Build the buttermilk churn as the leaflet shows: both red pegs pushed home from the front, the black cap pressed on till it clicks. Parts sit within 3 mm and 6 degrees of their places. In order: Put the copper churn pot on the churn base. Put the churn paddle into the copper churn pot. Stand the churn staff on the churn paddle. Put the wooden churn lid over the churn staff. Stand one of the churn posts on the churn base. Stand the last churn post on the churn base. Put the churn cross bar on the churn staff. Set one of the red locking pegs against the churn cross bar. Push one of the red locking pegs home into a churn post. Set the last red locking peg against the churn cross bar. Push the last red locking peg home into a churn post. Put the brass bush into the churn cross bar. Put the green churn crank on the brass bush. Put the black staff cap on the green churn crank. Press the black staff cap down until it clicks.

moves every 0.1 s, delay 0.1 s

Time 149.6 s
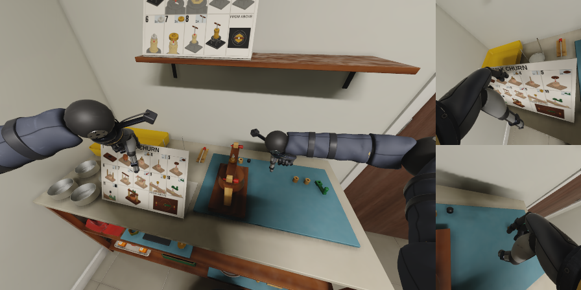C539 R567622363499600500579501561027t515517625i515576625m507543574r490540566l479539560e613554303 L433584337500600500542500409096t515513623i524394624m506394625r490460566l479461559e376549269

R549517503500515500500e512504487
R549517503500515500500e511505488
R549518502500515499500e509506490
R549518503500515499500
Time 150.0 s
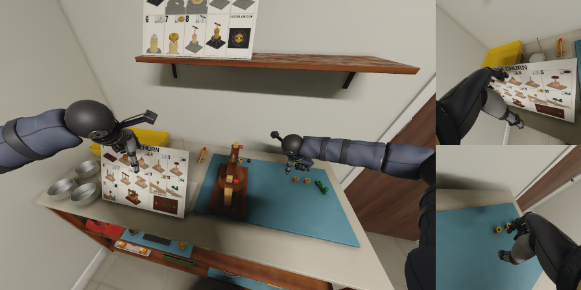C539 R589630365499600500591501541027t515517625i515576625m507543574r490540566l479539560e619557298 L433585337500600500542500409096t515513623i524394624m506394625r490460566l479461559e376549270

R549517503500515500500
R549517503500515500500
R548517502500515500500
R546516502501514500500
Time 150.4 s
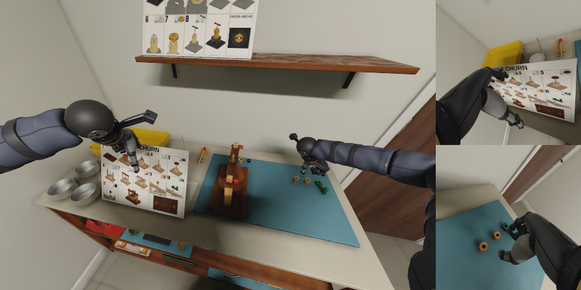C539 R608637366499600500598501522027t515517625i515576625m507543574r490540566l479539560e621560295 L433584337500600500542500409096t515513623i524394624m506394625r490460566l479461559e376549269

R539514502501512499500e497503504
R529510502500509499500e496501504
R517505502500505500500
R507503500500502500500
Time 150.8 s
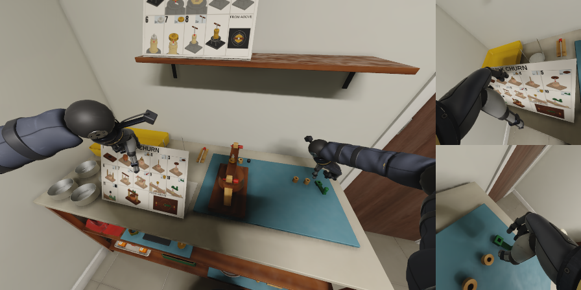C539 R627644367500600500600500502027t515517625i515576625m507543574r490540566l479539560e620562295 L433585337500600500542500409096t515513623i524394624m506394625r490460566l479461559e376549270

hold
hold
R499507500t500505500i500496500
R499514500t500508499i500495499
